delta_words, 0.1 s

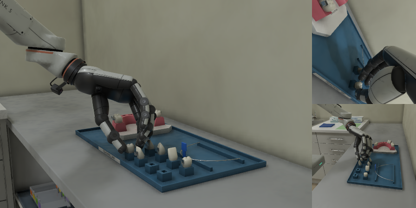R -64 253 880, 29 83 -47, 92 -12 36, 21, tips 22 45 177, 30 88 178, 5 87 178, -18 87 172, -39 89 155. Base. Camera 1159, 0 19 98, 100 2 0

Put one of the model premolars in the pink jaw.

R right 0 close 15t500505499i500500499m500503500r500499500l500499500 B500500500
